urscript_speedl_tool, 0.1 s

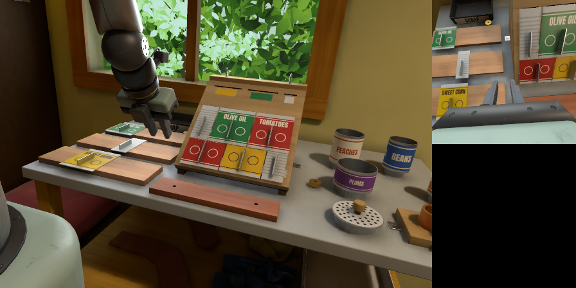R -115 215 648, 17 83 53, 95 0 -31, 26. Base. Camera 326, 2 34 94, 100 -6 0

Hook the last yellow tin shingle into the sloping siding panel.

speedl(in_tool([-0.072, -0.230, -0.003, 0.02, -0.36, -0.03]), a=5)
rq_move(195)
set_base([0.000, 0.000, 0.00])
